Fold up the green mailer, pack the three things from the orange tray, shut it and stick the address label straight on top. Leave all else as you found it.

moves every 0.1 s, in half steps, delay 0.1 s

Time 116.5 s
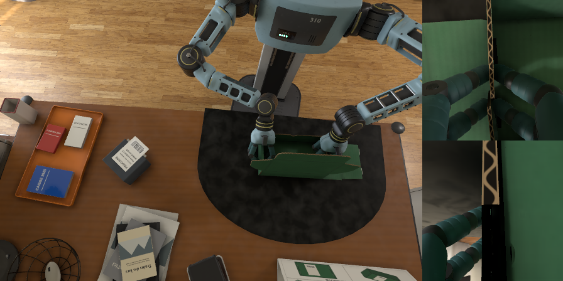C570 R541738314496570429600500495004t518492630i519513629m481512630r481492629e479697395 L599739317496596472401500514000t519505630i519493630m481492626r481506627e667660361

hold
hold
R501528502489502501500t500506498i500496499m500490496r500508497
Rt500505498i500498499m500492497r500506497
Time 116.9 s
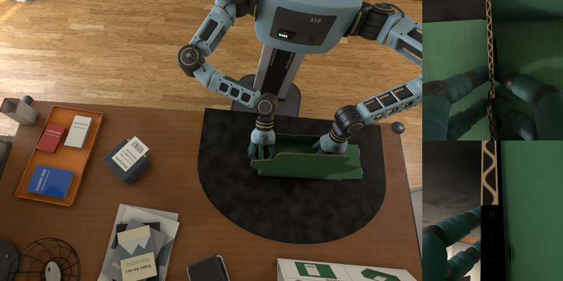C570 R541738314496570429600500495004t518492630i519513629m481512630r481492629e479697395 L599739317496596472401500514000t519505630i519493630m481492626r481506627e667660361

Rt501504499i500499500m500493498r500505498
R501528502487502502500t501504499i500501500m500494498r500504499
Rt501503499m500495498r500503499
R499528503486500503500
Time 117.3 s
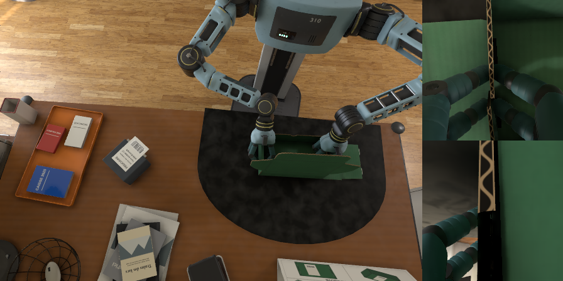C570 R541738314496570429600499494006t518491630i519513629m481513630r481491630e479697395 L599739317496596472401500514000t519505630i519493630m481492626r481506627e667660361

Ri500501500m500496498r500503499
R499528503483502502500t500503499m500496499
Rr500502499
R499528503481502503500i500501501
